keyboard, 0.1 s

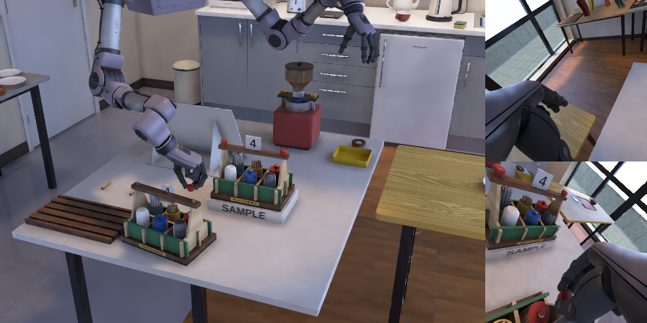R -160 766 1400, 0 100 -2, 99 0 15, 12, tips 15 34 123, 21 58 125, 5 63 125, -12 43 55, -28 40 51. L 373 488 1795, -17 98 -5, -59 -7 81, 96, tips 15 12 123, 26 -105 124, 5 -106 125, -16 -106 122, -40 -102 103. Base. Camera 966, 0 44 90, 100 1 0

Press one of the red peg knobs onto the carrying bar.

R> d4 r4 s16 x12
